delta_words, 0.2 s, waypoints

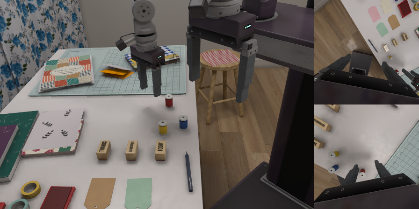R -52 472 807, 0 100 0, -65 0 76, 58. L 101 290 500, 0 100 0, -65 0 76, 110. Camera 554, -4 55 83, 100 6 0

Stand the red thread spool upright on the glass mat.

R right 30 down 3 away 5 tipaway 0 L right 1 tipaway 0
